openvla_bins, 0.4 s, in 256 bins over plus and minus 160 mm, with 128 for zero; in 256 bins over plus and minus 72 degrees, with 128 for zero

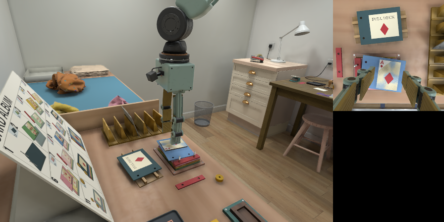R 15 71 670, -3 92 40, -36 -38 85, 70. Base. Camera 1218, 3 -92 -40

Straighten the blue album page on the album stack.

127 136 132 128 128 128 102 128 128 128
